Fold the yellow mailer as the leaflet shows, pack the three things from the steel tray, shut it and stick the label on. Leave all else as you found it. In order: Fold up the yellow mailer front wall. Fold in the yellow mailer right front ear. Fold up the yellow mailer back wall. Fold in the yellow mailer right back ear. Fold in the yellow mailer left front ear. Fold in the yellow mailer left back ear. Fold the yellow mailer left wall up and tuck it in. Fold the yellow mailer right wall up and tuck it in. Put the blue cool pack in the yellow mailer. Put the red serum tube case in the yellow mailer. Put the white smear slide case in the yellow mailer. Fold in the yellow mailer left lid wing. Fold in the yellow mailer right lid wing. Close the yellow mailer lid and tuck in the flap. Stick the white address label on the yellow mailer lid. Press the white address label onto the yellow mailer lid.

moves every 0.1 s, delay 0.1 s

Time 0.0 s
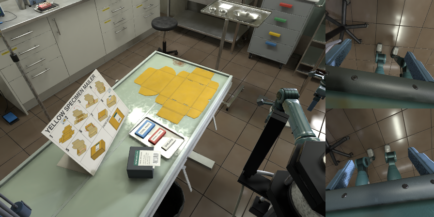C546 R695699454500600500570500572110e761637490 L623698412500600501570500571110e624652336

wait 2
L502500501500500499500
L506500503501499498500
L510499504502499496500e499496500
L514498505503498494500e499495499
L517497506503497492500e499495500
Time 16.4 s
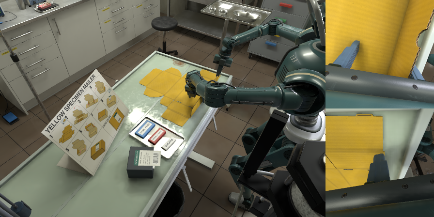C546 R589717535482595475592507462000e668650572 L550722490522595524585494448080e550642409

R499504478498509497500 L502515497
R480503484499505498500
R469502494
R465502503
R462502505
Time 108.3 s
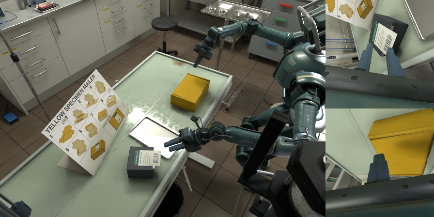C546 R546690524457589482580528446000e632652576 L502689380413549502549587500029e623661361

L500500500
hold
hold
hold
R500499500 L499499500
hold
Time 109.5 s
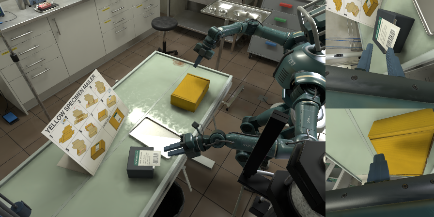C546 R546690524457589482580528446000e632651576 L501693378409540501540591499029e625662360

R500500500 L499514502500500508500
L498512502501500507500
L498511500501500507500
L494510501500500507500
L486509501500500505500
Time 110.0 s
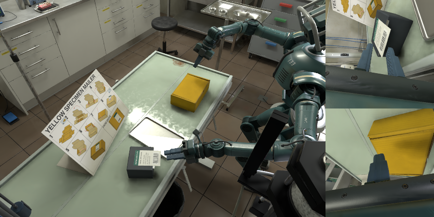C546 R546690524457589482580528446000e631651576 L501701379403526502526597500029e624663361

L480507501500500503500
L479506501
L484504501
L493501500
hold
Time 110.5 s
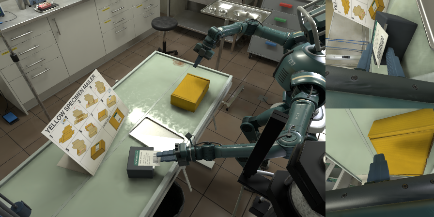C546 R546690524457589482580528446000e632651576 L492705380402521502521598499029e614664366

hold
L500500500500500500471
hold
hold
hold
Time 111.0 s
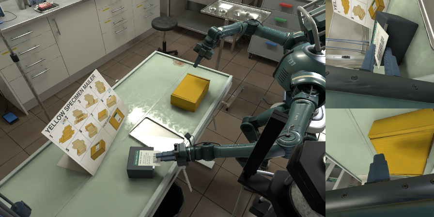C546 R546690524457589482580528446000e632651576 L492705380402521502521598499014e614664366

hold
hold
hold
hold
L500488500
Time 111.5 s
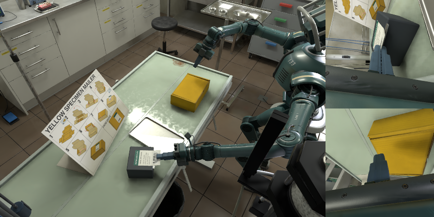C546 R546690524457589482580528446000e632651576 L491704380402520502520598500000e614664366

L500474501
L502467505500501500500
L504471512
L508480528500503500500
L513488544500505500500
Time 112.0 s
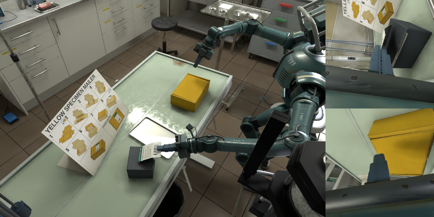C546 R546690524457589482580528446000e632651576 L493691384402521503521598500000e617661364

L517493555500506500500
L519495560500506500500
L519496561499507500500
L520496561500507500500e491495506
L521497561500507500500e488492509
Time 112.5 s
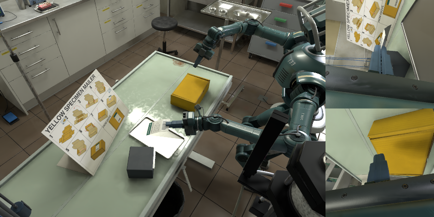C546 R546690524457589482580528446000e631651576 L503687415403521514521598497000e617661364

L523497560500507500500e485492511
L525498559500507500500
L527498559500507500500
L529499559500507500500
L530500558501507500500
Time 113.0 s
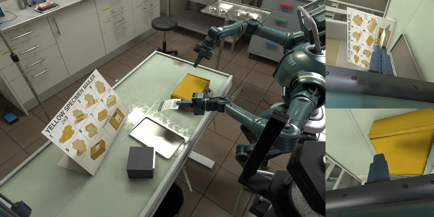C546 R546690524457589482580528446000e632651576 L517686448406521527520598494000e609657370

L531501556501507500500e476492524
L533501555500507500500e475491527
L534501554500507500500e475493530
L535502554500507500500e474495536
L533502553500506500500e474496540
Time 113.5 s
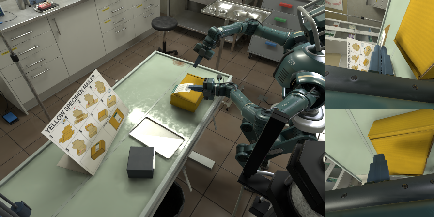C546 R546690524457589482580528446000e632651576 L536687479410521539519598492000e595653384

L531504549500506500500e477498542
L523510537500504500500
L514515524
L506511511
hold
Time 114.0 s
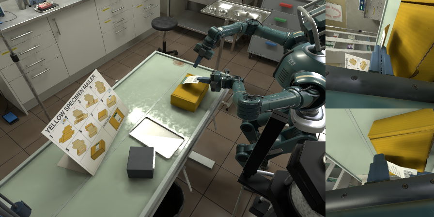C546 R546690524457589482580528446000e632651576 L548692499413521545519598490000e584654404

L500500500
hold
L500501500
L501506500
R499501498 L502512499
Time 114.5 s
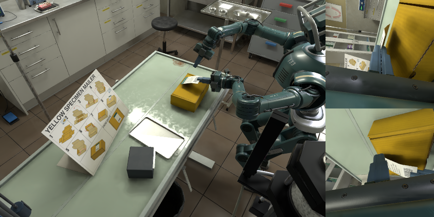C546 R546690524457589482580528446000e632651576 L549692499413521545519598490000e584655405

R494504485500499499500 L503514499
R488508470500499497500 L503514499
R484511459500499496500 L503514499
R484513458500499496500 L503513499e499505504
R488516469 L502508500
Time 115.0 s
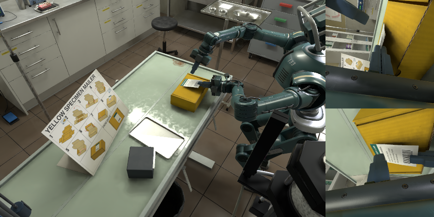C546 R540694510462590481582524447000e626652563 L550700499413521545519598491000e583659406

R493518482501500499500
R497518493
R499519498
R499516500
R500513500
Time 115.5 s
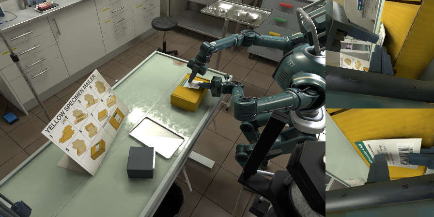C546 R538704503463591482582523448000e622658552 L550701499413521545519598491000e583660407

R500509500
L500499500500501500514
R500507501 L500497500
L500497500
hold
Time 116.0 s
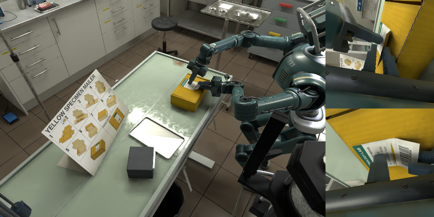C546 R538706503463591482582523448000e622659552 L551701499414521546519598490014e583659406

hold
hold
hold
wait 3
L508498495
R500506501 L514494489
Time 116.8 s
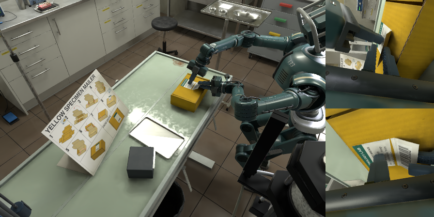C546 R538706503463591482582523448000e622659552 L551700499413521545519598490014e583659406

L505491481
R499505501 L492490474
R498496502500500501500 L481487463e524491457
R494487503500501504500 L475485455500500500540
R486488508499504511500 L473481453498500497540
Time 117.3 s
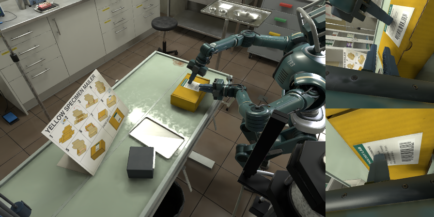C546 R537704503461590482582524447000e622659553 L548694484413521545519598490014e590657391

R482497511499506516500 L473478454496499493540
R487508509499504511500 L473476459495499490533
R495514503499501504500 L475476462494500488500
R499511500 L477476464494500488500
R500506500500500500500 L480479469495500489500
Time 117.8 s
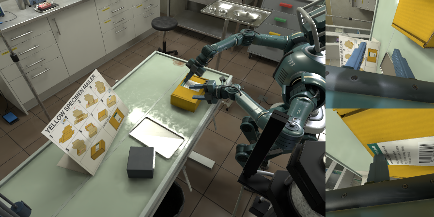C546 R531705507445582483573537442000e624660558 L534681460418538542534592482059e610654370

R501499499 L487488481497501492500
R503490498 L496496493
R511488494500499496500 L500500499
R521492489501498493500
R530498483501497491500
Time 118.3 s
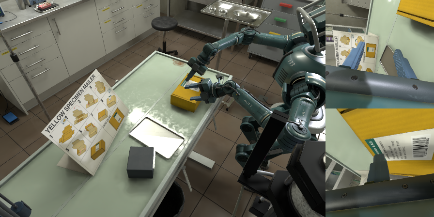C546 R535701505449584483575534443000e624658559 L530677453422547541542588478060e613653367

R536501479501496489500
R530505484501496490500
R519508489500498494500
R509513495500499497500
R502515499
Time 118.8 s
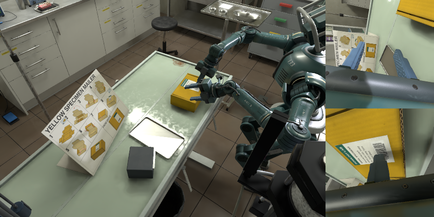C546 R549705497463591482582523448000e624657559 L530677453422547541542588478060e613653367

R500511500
hold
hold
R500493500
R501480501500500499540
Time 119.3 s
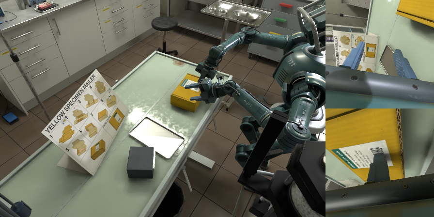C546 R549706497463591482582523448000e624658560 L530677453422547541542588478060e613653367

R505474506500500500540
R510476513500500500540
R518480524500500500540
R526482534500500500540
R530482539500500500534
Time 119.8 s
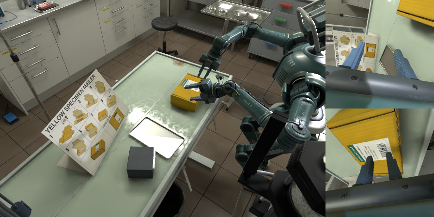C546 R556694505463591482582523448031e627652567 L530677453422547541542588478060e613653367

R531482539
R529484535
R524487530
R513492518
hold
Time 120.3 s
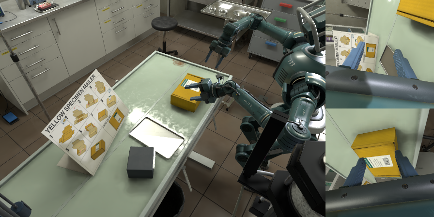C546 R570685524463591482582523448060e640648587 L530677453422547541542588478060e613653367

hold
hold
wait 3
R501500500
hold
R500500500
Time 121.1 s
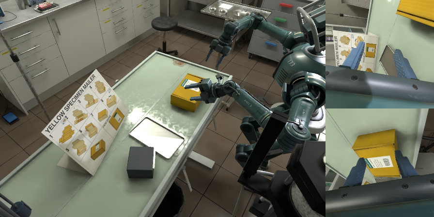C546 R570685524463591482582523448060e641648588 L530677453422547541542588478060e613653367

hold
hold
hold
hold
hold
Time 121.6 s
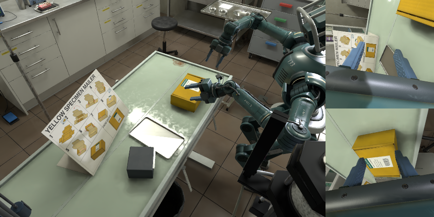C546 R570685524463591482582523448060e641648588 L530677453422547541542588478060e613653367

hold
hold
hold
hold
hold
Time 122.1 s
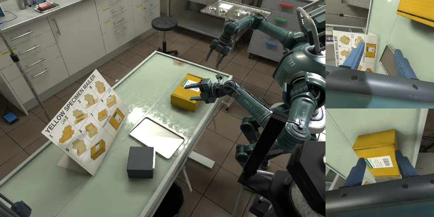C546 R570685524463591482582523448060e641648588 L530677453422547541542588478060e613653367

done
